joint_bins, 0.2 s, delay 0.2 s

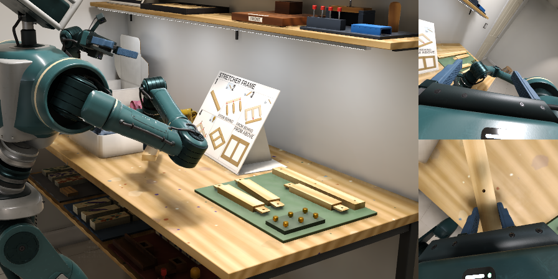R joints 59 20 -65 111 -119 94 26, 403 17 905, 14 28 -95, 81 -59 -6, 40. L joints 39 27 1 143 -94 77 28, 338 79 1201, 36 -93 -11, -85 -38 36, 110. Torso joints 369. Base. Camera -502 -1545 1445, 56 78 -28, 81 -58 1

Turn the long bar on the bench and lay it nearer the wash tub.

122 120 124 141 100 133 162 50 129 128 128 128 128 128 128 255 127 128 128 128
